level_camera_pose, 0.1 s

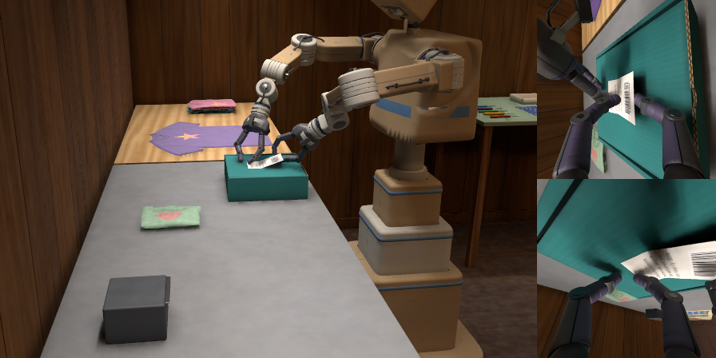R -70 537 1819, -29 84 -47, 85 0 -52, 16, tips 0 -15 146, 0 18 147. L 37 522 1809, -70 62 36, 68 73 7, 16, tips 0 17 146, 0 -16 146. Base. Camera 628, 0 32 95, 100 0 0
R482634705471584453585500448016t500500500i500500500 L509630702430562536568573507016t500500500i500500500 B500500500

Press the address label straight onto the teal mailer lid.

R482635705471584454585500447014i500497501 L511630702430562536568573507016t500499500i500499500
